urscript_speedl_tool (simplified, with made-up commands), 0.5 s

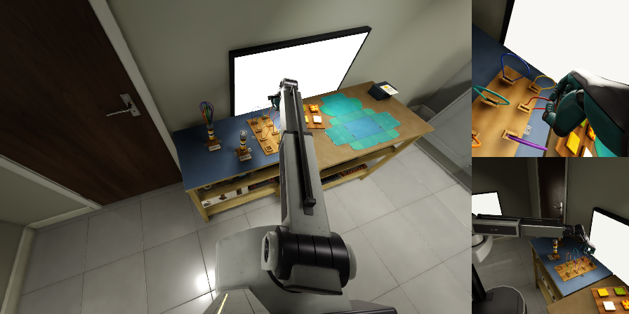R 231 737 825, 9 99 -12, -20 14 97, 0, tips 18 40 104, 19 55 103, 7 33 79, -8 30 71, -18 31 63. Base. Camera 892, 0 84 55, 100 0 0

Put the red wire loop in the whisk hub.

speedl(in_tool([0.022, -0.066, -0.217, -0.07, -0.06, 0.06]), a=5)
rq_move(255)
set_thumb([0.000, 0.000, 0.000])
set_index([0.000, 0.000, 0.000])
set_middle([0.000, 0.000, 0.000])
set_ring([0.000, 0.000, 0.000])
set_little([0.000, 0.000, 0.000])
set_base([0.000, 0.000, 0.000])
